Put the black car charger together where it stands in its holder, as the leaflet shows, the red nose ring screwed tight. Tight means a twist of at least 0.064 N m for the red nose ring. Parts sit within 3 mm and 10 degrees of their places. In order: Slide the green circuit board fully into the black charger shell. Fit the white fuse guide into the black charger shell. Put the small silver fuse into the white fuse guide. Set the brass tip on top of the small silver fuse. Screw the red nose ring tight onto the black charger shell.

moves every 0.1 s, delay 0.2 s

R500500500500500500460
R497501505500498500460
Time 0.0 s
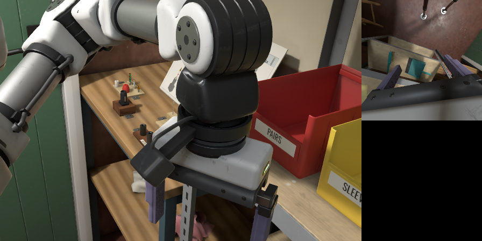C530 R512583330501600500411501545110e462545404

R492503513500494500460
R485505525500490500460
R479506535500486500460
R475507541500483500460
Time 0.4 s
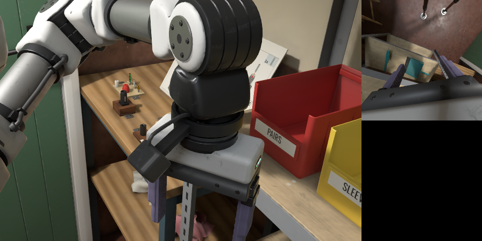C530 R508584336501600500407501537074e455547407

R474508543500482500460e441513509
R473508544500481500464e433502499
R473508544500481501500e434503495
R473508543500482501500e437499488
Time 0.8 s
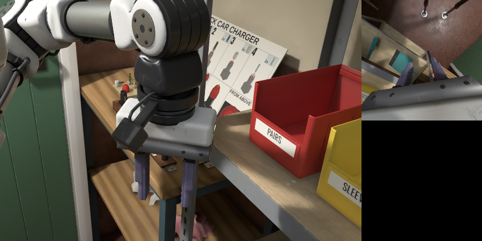C530 R497587355501600500401501511032e429552411

R474508544500482501500e440500485
R473508544501482500500e448506484
R474508544501482500500e451501479
R474508544500481501500e456495476
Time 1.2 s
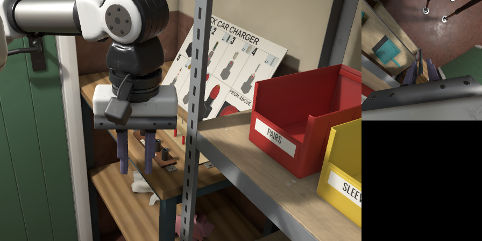C530 R486591374501600500401501483024e403554405

R475508545500481500500e464501479
R477508545501482500500
R478509546501482501500
R480509547500482501500
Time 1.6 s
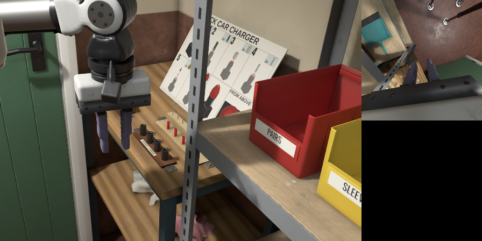C530 R475594395501600500410501456024e386554397

R481509547500481500500
R482509548501481500500
R484508549501482500500
R486508549501482500500
